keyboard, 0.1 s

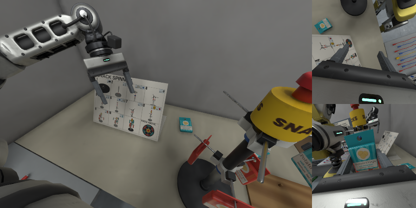R 318 210 69, -97 -6 25, 25 0 97, 69. L -125 201 287, 27 91 -33, -77 0 -64, 86. Base. Head 20 40. Camera 504, 0 64 77, 100 0 0

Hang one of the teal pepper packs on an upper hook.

R> r1 x10
